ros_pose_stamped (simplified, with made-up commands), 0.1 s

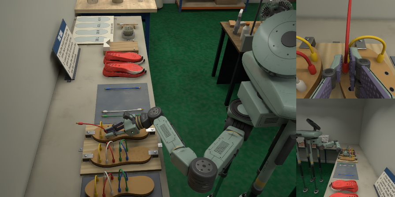R 811 -85 72, 91 -2 -41, -1 -100 2, 11. Base. Camera 736 752 1027, -9 -74 -66, -99 10 3
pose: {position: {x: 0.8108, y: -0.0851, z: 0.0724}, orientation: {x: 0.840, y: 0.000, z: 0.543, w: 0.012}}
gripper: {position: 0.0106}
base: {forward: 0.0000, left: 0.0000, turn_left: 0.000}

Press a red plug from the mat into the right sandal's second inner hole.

pose: {position: {x: 0.8099, y: -0.0847, z: 0.0694}, orientation: {x: 0.843, y: 0.000, z: 0.537, w: 0.011}}
gripper: {position: 0.0000}
base: {forward: -0.0001, left: -0.0001, turn_left: 0.000}
